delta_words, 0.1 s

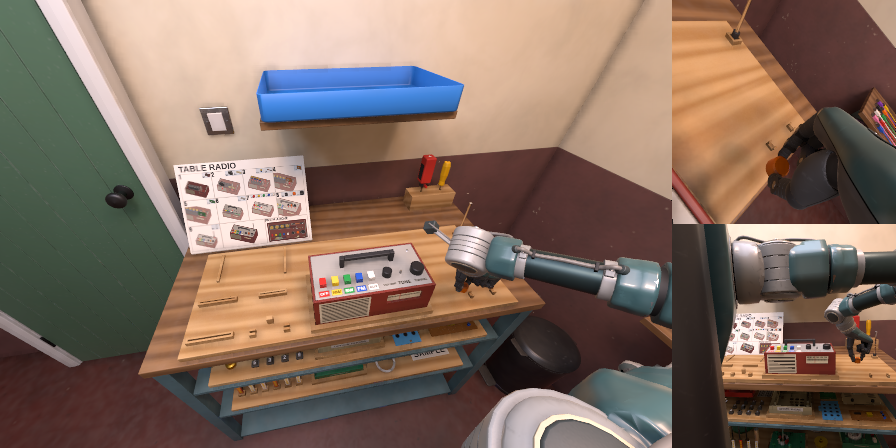R 325 529 389, -1 100 0, 85 1 52, 9, tips 15 30 124, 15 64 125, 7 44 67, -10 40 59, -21 39 54. Base. Head -31 40. Camera 636, 0 64 77, 100 0 0

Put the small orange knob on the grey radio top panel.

R left 5 up 54 ccw 7 close 9t501510498i501489497m500500497r500501498l500500499 B500500500
